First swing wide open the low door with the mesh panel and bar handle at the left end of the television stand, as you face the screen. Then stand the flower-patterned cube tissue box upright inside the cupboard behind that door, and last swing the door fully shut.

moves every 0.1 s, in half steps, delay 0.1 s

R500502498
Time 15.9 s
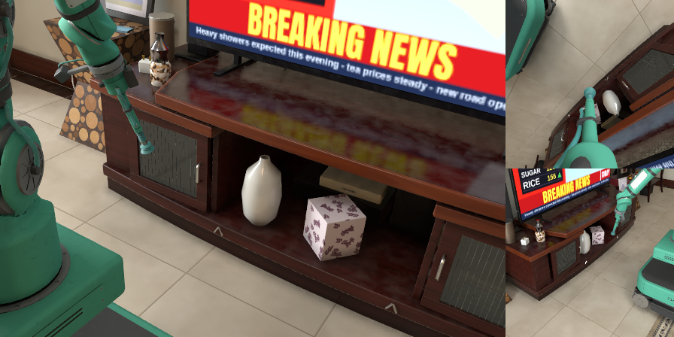C531 R448640505530594516468494594040e419497424

R500506498
R500516498e505522516
R500530498e503538514
R498544498e505548516
R498552500e504552524
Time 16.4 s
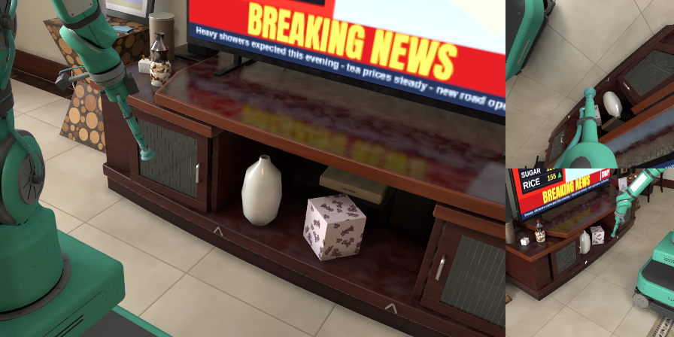C531 R448644505530594516468494595040e419501424

R500552498e504552522
R500548498e504550518
R500542498e503548514
R500540498e503548514
R500542498e503548516
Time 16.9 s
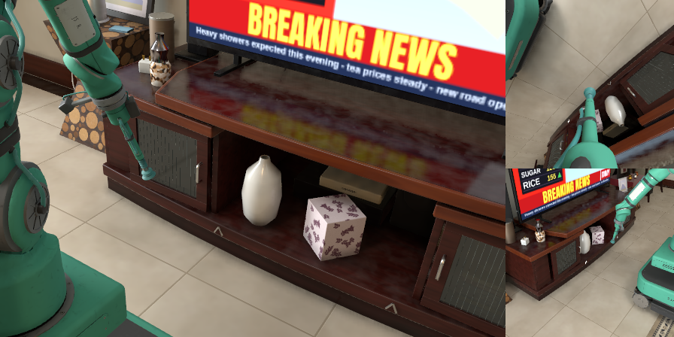C531 R448657505530594516468494595040e419513425

R498542498e503548516
R498540498e503546514
R500532500e503544510
R500520500e503532508
hold
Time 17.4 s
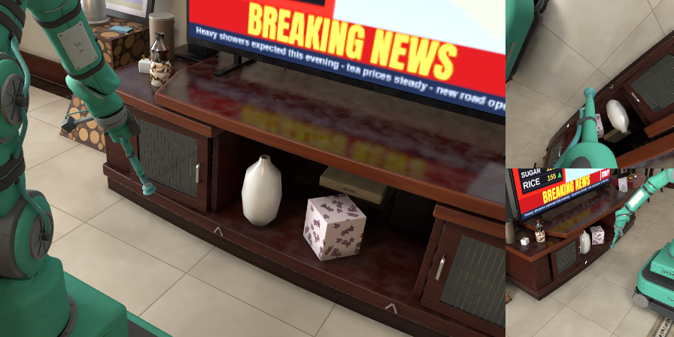C531 R448667505530594516468494594040e419524425

hold
R500502498
hold
hold
R500500502504502502500
R501498506510502505500
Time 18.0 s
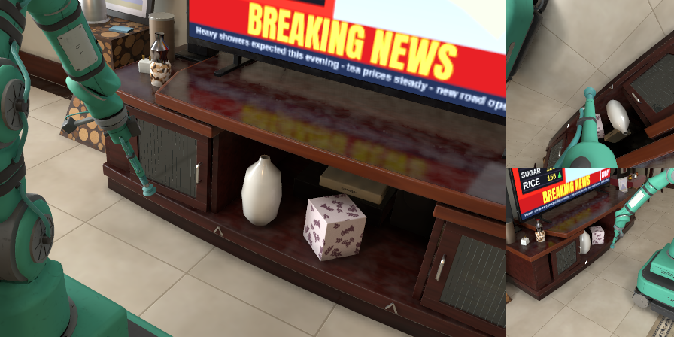C531 R448668505530594516468494594040e419526424

R505496512515504507500
R508496521521508512500
R512500529527510516500
R515502537531512517500
R515504541531512517500
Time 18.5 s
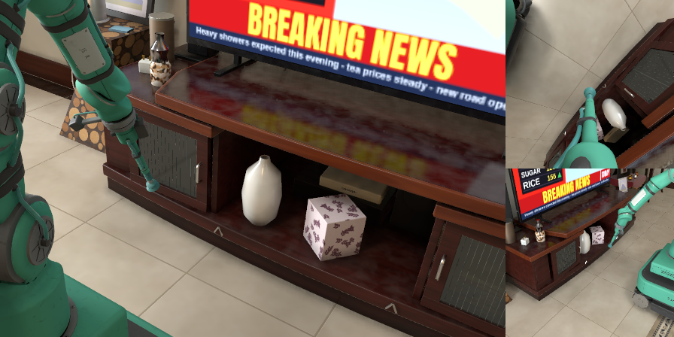C531 R449667510522593529475476594040e421525420

R515506541531512515500
R515506541531512515500
R515504541531514513500
R515504541533514511500
R513504541533514511500
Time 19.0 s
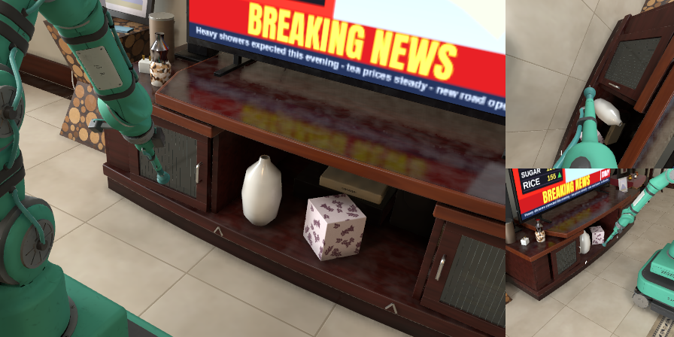C531 R454668522514584552491449586040e425528422

R513506541533516511500
R513506541533516509500
R513504539534516507500
R513504539532516507500
R513504539532518507500
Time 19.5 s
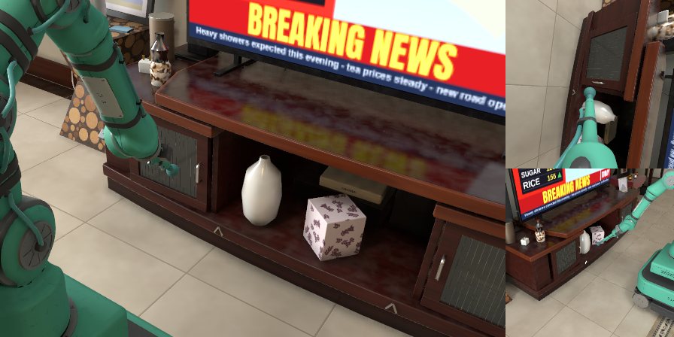C531 R458669534516567573509426566040e428537426

R511504539534518507500
R511504539534518505500
R513504539532518505500
R513504539532518505500
R511504537534518505500
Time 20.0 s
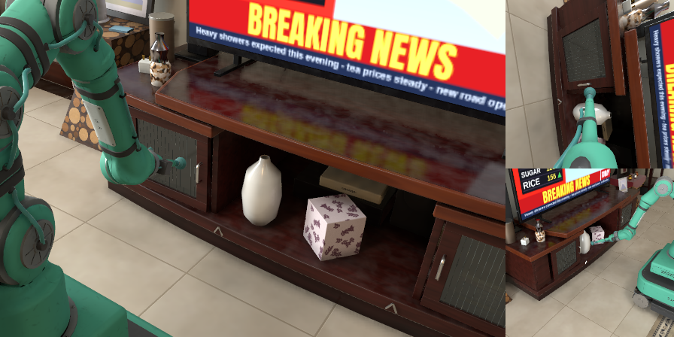C531 R461670545526545585523411540040e429549436

R511504535534518505500
R511504535532518505500
R511502535532518505500
R509502535532518503500
R509504533532518503500
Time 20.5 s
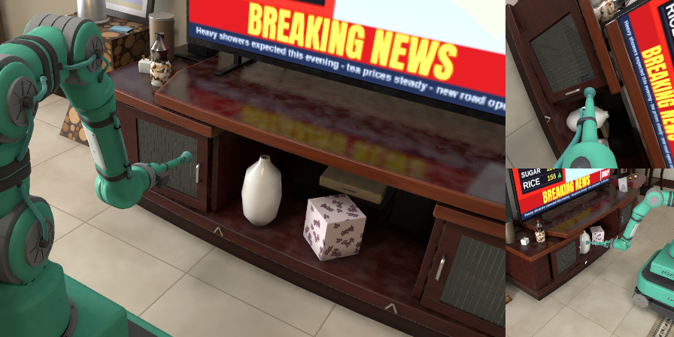C531 R465671555540521589532406508040e427566447

R510504529530516503500
R508502521524512502500
R505502514516508501500
R501500508510504501500
Re498528498
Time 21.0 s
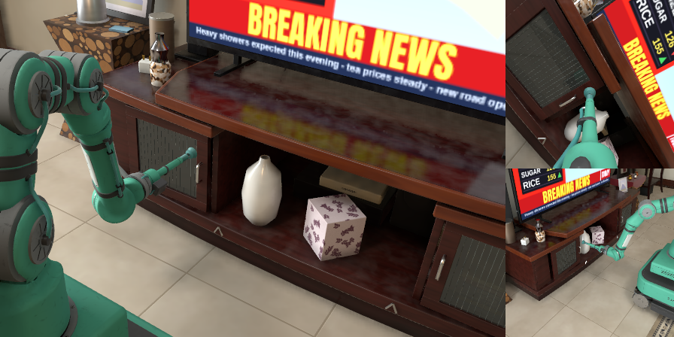C531 R467672563551501586534408482040e423582455

R500500500
hold
hold
hold
R505500506502500500460
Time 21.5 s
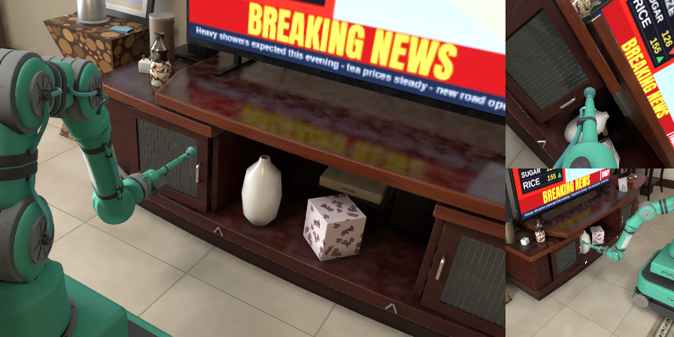C531 R467672563551500586534408480040e423584455

R511500515
R518500528
R521500536
R519500532
R514500523
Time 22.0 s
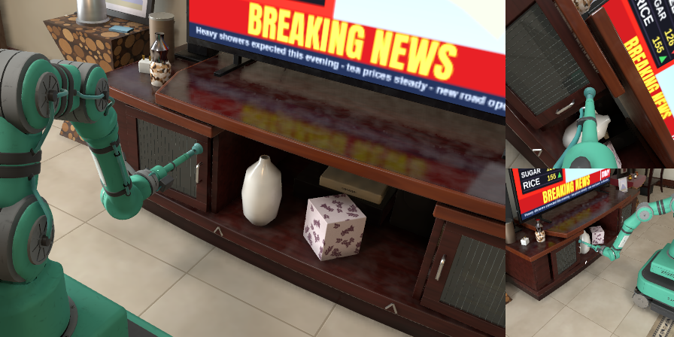C531 R471672570551499586534408479000e425586457

R511500515
R507498509
R504500502
hold
R502500502
hold
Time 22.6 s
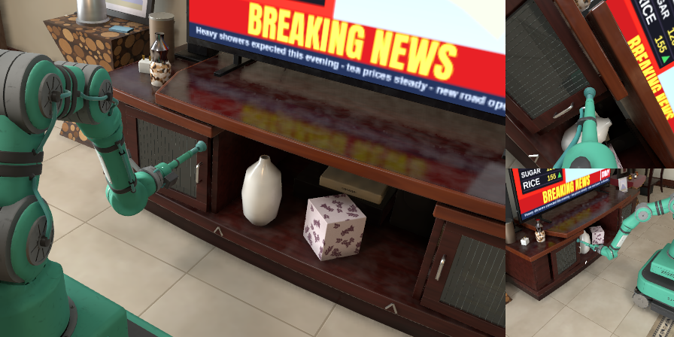C531 R473672573551499586533408479000e426588459

hold
R499500494500502502500
R493500485500506502500
R482500472500510500500e480502494
R473500460500512500500e471500491
R458500446500514502500e459498486
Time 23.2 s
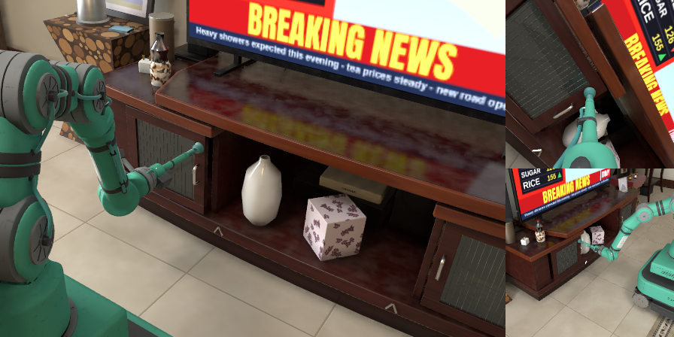C531 R470672569557499582532408477000e423587458

R445500435500518502500
R435500434500520500500
R431500438500520500500
R432500446500516502500
R439502457498514502500
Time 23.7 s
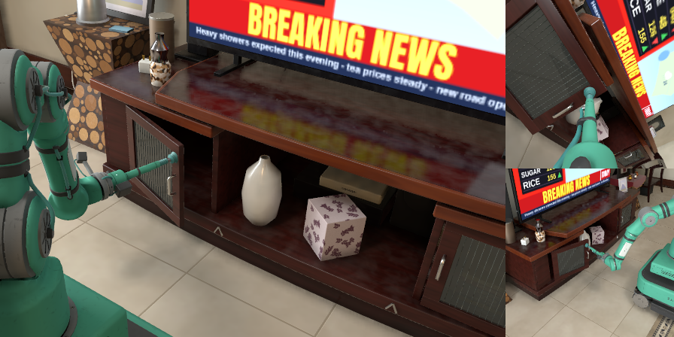C531 R454671552573499568526408470000e407587455

R458502470500510502500
R473502482500504500530
R489502489
hold
hold
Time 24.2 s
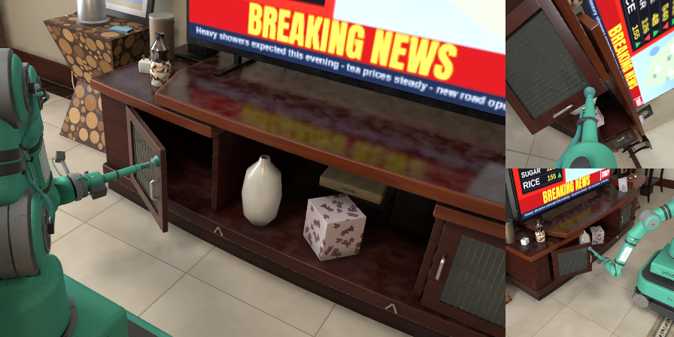C531 R446671547579499561523408468040e398588454

hold
hold
R498498500500498502500
R494498496498500504500
R491496487493500507500
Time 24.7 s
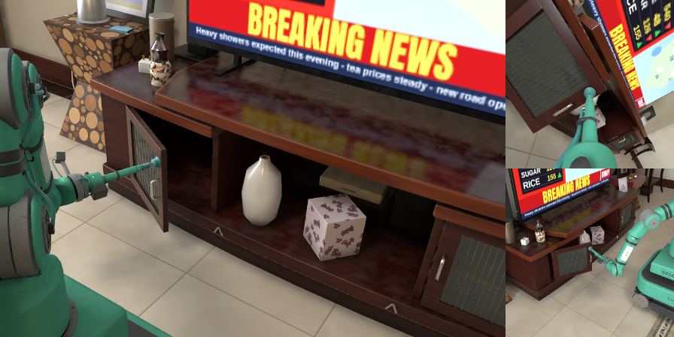C531 R445672546578500563525408469040e399587453

R488494477489500515500
R489490469484498521500
R503490464480498524500
R519490461478500526500
R531490465478502526500
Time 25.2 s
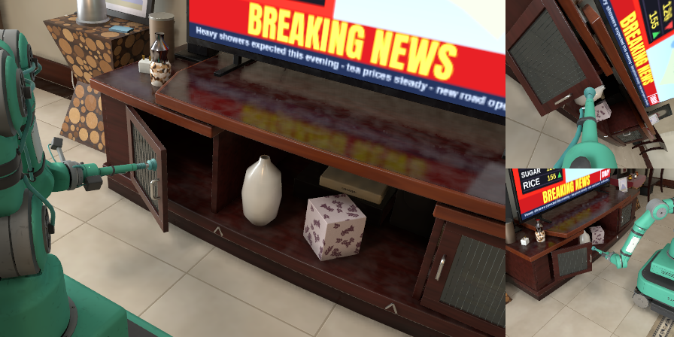C531 R445670539575522563541410483040e400571445

R539490471476502528500
R545492486476500528500
R550492500476500528500
R553496519476500528500
R551496532477500530500
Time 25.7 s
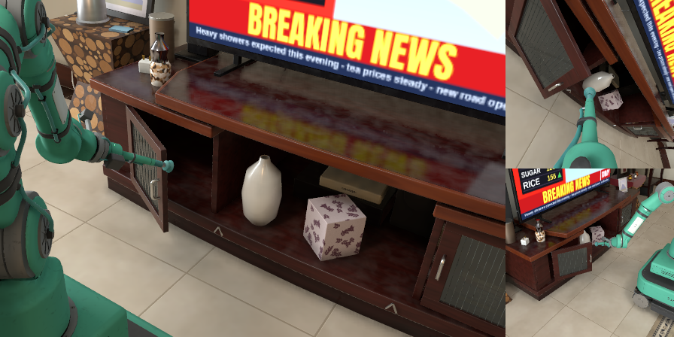C531 R456667535565553554563422502040e411551434

R539498539478500528500
R522500544480500524500
R502504546482498521500
R478506548484498519500
R457506536489496513500
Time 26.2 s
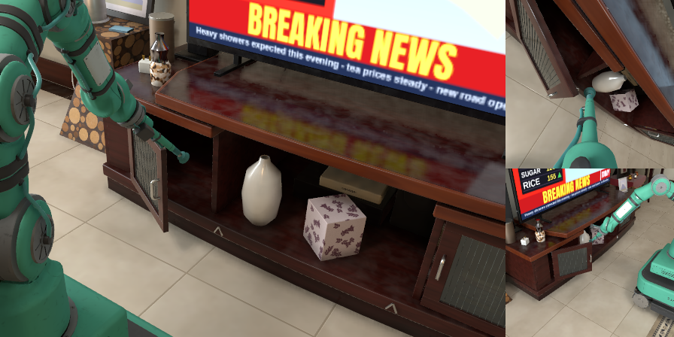C531 R463667548550576542579440515040e420543442

R441506511493492507500
R427502486498488502500
R417500465500486500500
R409500458502484500500
R405502460500482502500
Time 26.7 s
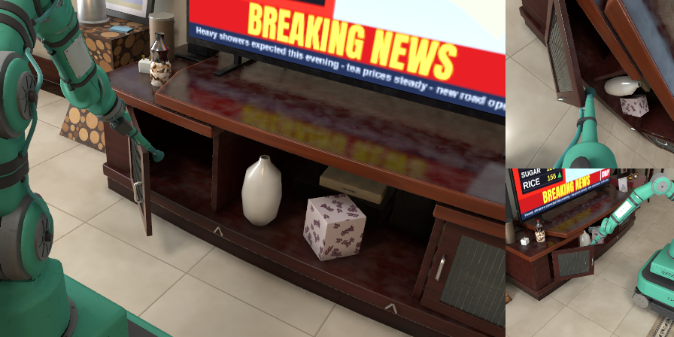C531 R444668546542580543579444525040e415540443

R401502465500482502500
R398502473500482500500
R397502481498482500500
R396502491498482502500
R396502499500482502500
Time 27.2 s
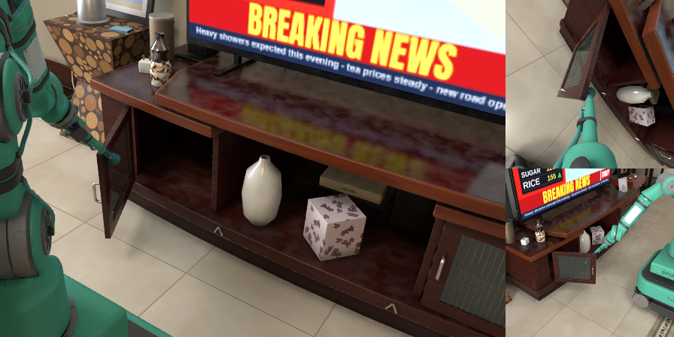C531 R416668539535579550574444538040e406537435

R395502507500482502500
R400500514500482502500
R412500519500486502500
R426502520500488500500
R440502521500490500500
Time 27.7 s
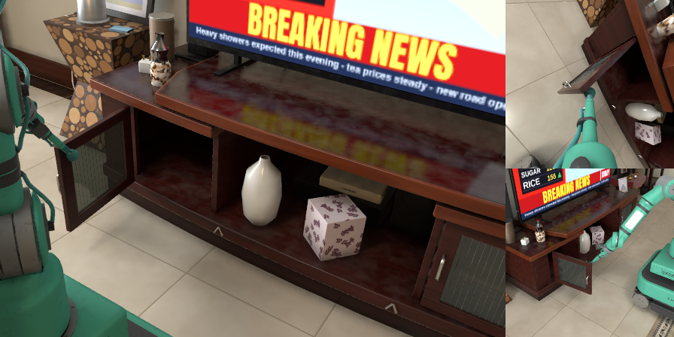C531 R389668543527580554567444549040e397538437

R448500522500492502500
R450500524502492502500
R454500522502492502500
R467502515
R479500510
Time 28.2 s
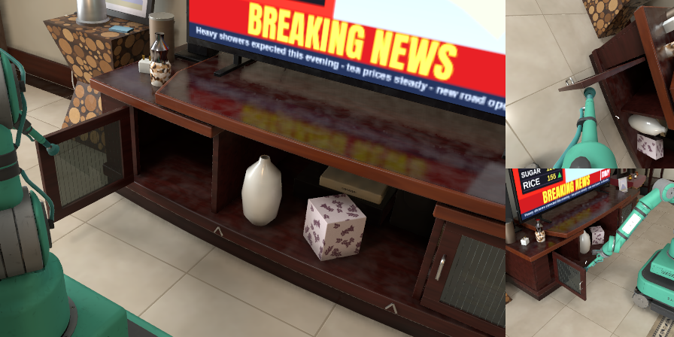C531 R376668549523580556564445553040e391541441

R492500503500498500500
hold
R500500498
hold
hold
R512502495502502498500
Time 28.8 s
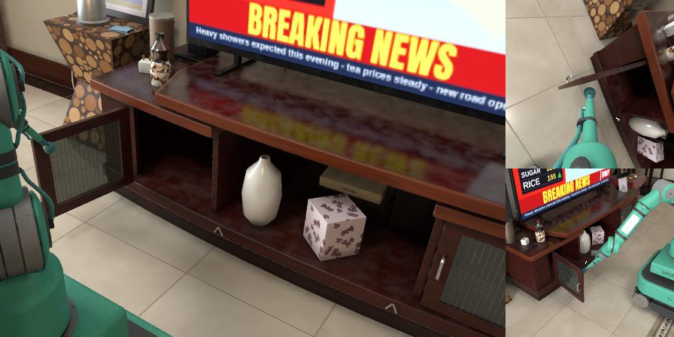C531 R374668550522580556563445554040e389541442

R531504491504506494500
R555510489505510490500
R577514490507514487500
R595522492507518485500
R603526493507518485500
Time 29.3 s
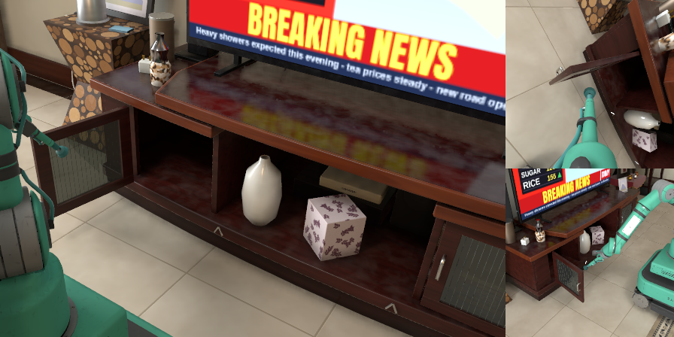C531 R385670548531576557563439547040e391543443

R605528493509518485500
R605526493511518485500
R605526493511518485500
R603526493509518485500
R603528491511518485500
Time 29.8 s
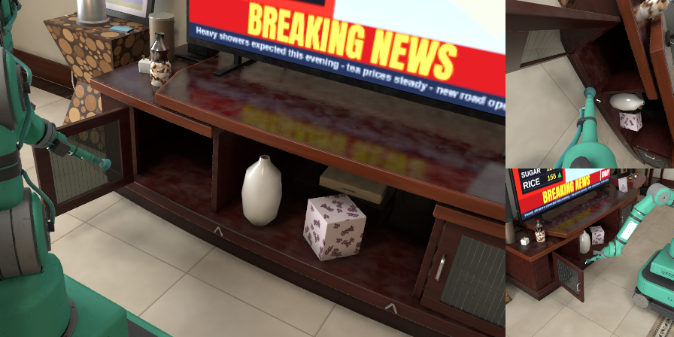C531 R414677547550566556561427531040e395549448

R605526491511518485500
R605528491511516485500
R605526493511516485500
R605526489511516485500
R603524491513516485500
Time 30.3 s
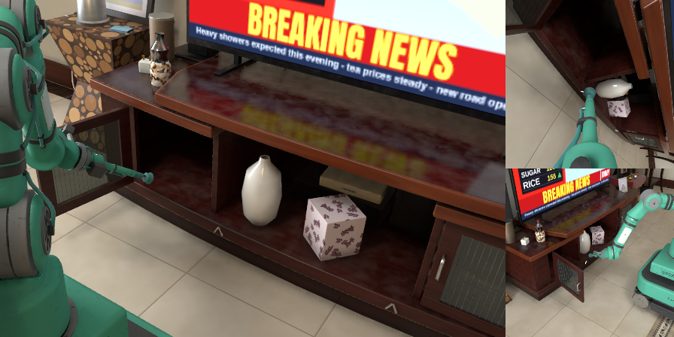C531 R443685545567553552554417515040e402560457

R603526489513516485500
R603526489513514485500
R603524489513514485500
R603526489511514485500
R603526489513514485500
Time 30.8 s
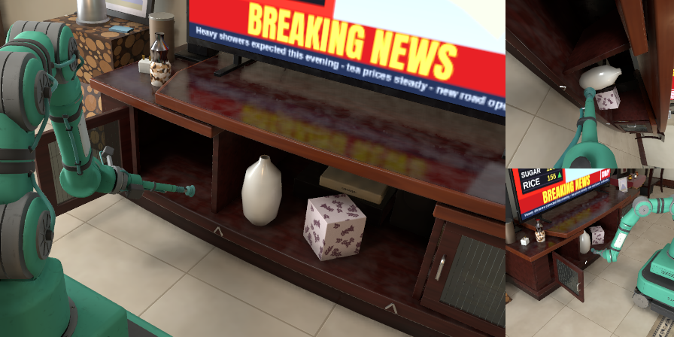C531 R471691542580538546544410498040e412574465

R605524487513514487500
R606526485513514487500
R603526487513514487500
R602526487513512485500
R603522487513512485500
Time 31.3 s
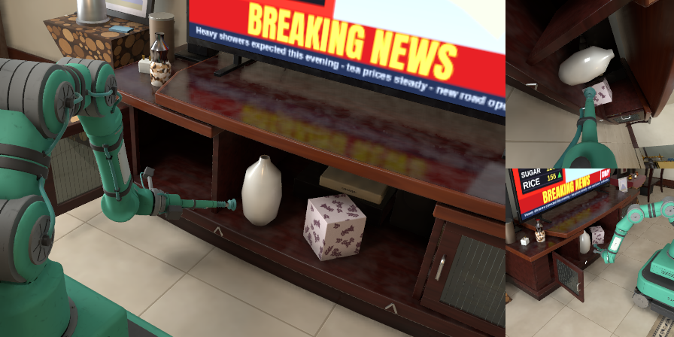C531 R500699539590523538531407482040e427592471

R604524485513512487500
R603522487513512487500
R600524484513512487500
R594522484513510489500
R573516486511506491500
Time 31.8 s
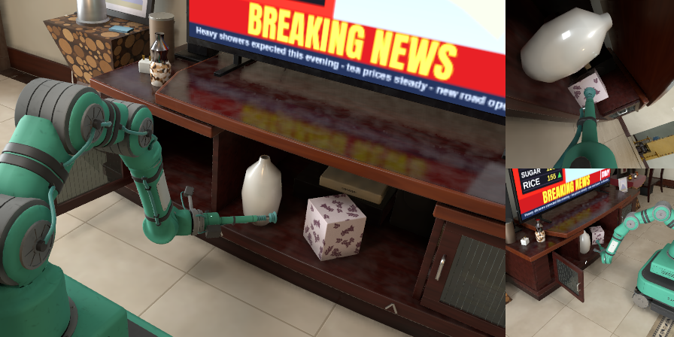C531 R529705536596507528516407468040e442612473

R551510492509504493500
R529506494e507554470
R514502497
R504500498500500500500
hold
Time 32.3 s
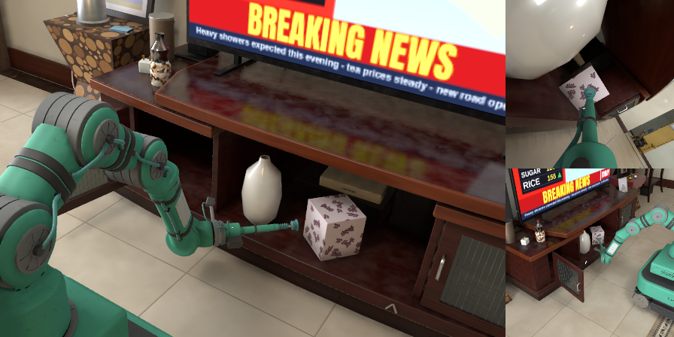C531 R542708534597500524510408461040e448624468

hold
hold
R510500501500496500460
R522500502500492500500
R538500503500488500500
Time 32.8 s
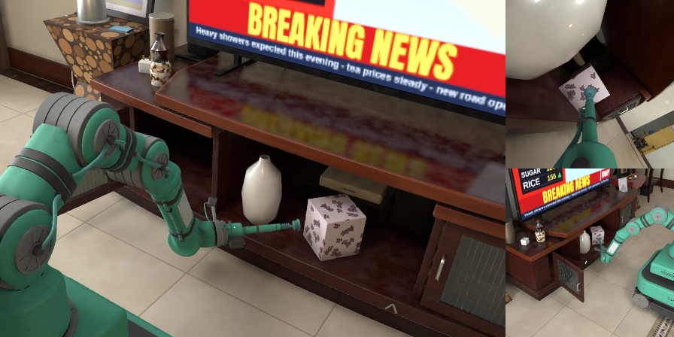C531 R544708534597500526510408462040e449624468

R550500506500486500500
R544500508500488500500
R532500507
R522500506
R516500505
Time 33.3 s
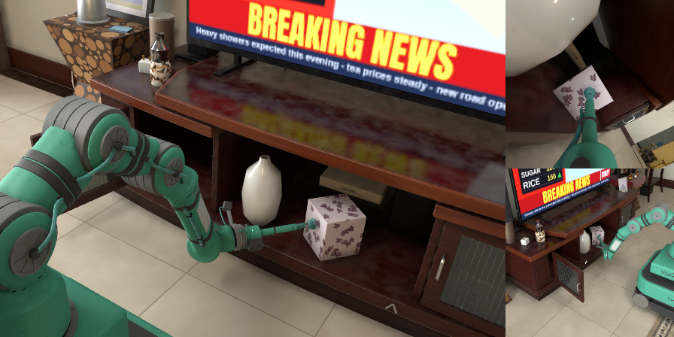C531 R554708536594500533513408463000e457625465

hold
hold
hold
R500498498
R500494498
R500488500
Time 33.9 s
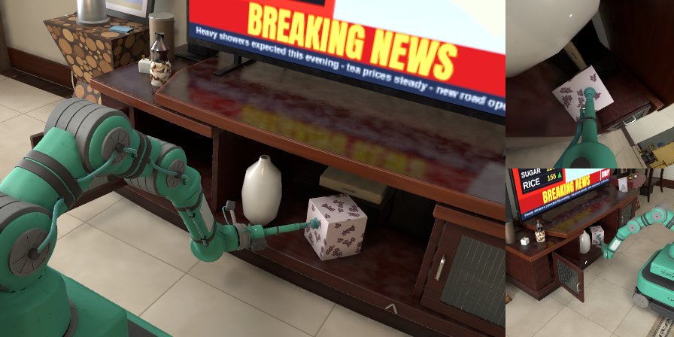C531 R555708537594500534513408463000e458625465

R500478500
R500474500
R500476498
R500482498
hold
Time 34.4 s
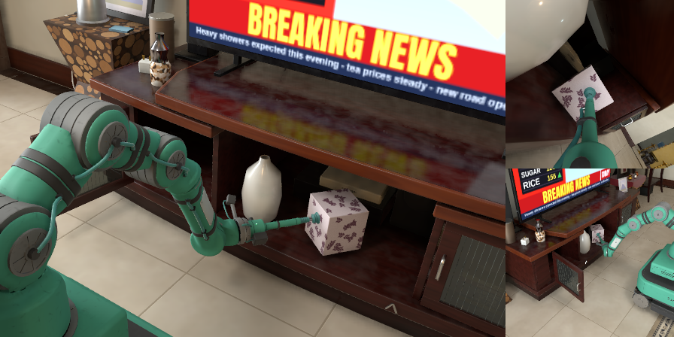C531 R556703537594500534514408463000e458620464

hold
R500500500502500498500
hold
hold
R486496495
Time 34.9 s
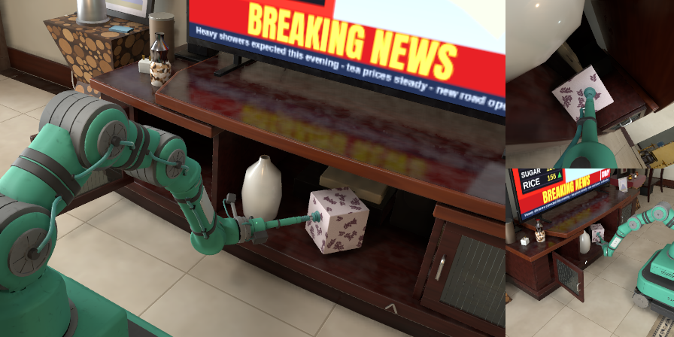C531 R556702537594500534513408462000e458620464

R471494487
R448492479
R428490472502502498500
R411496466
R401502465500502498500
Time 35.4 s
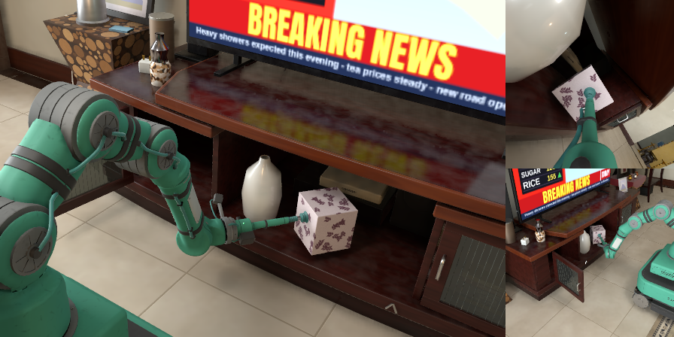C531 R545700533594500534513408462000e452615464

R397504465
R398502467500500500500
R396502469
R396502471500500498500
R396504477500498498500
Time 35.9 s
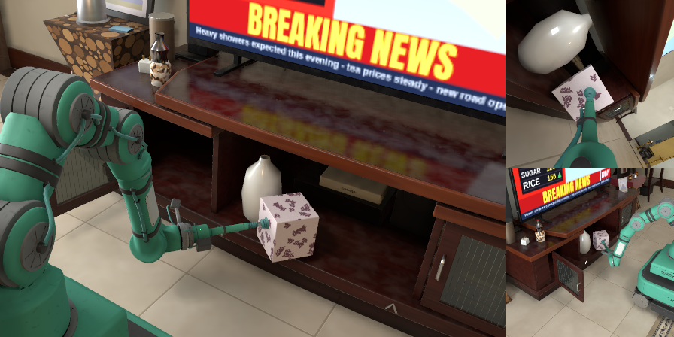C531 R517701524594501534514408463000e436609464

R393504483500496498500
R392502493502492498500
R393500507502490498500
R396500523500488498500
R399500536500488500500
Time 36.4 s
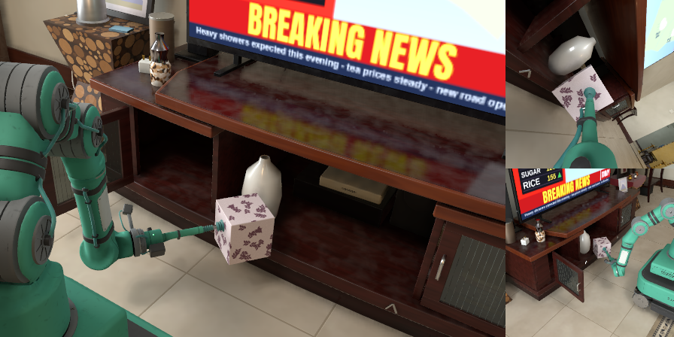C531 R488701521592500539515408463000e417608463

R404500546500486500500
R407498552500484500500
R411498557500482500500
R414498563502482500500
R420498569502482500500
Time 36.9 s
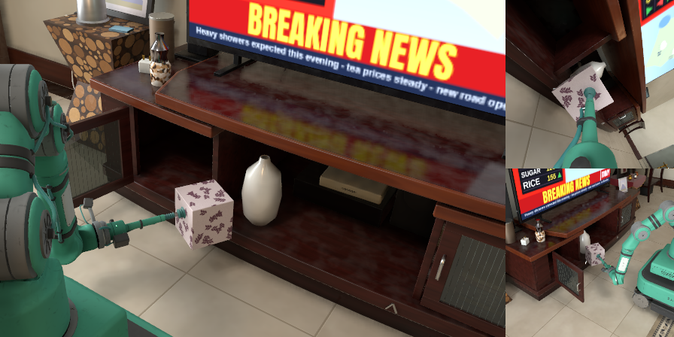C531 R462701533586500551520408466000e402609464

R425498576500480500500
R433496583500480500500
R444496590500480500500
R464496597500480500500
R485498601500478500500
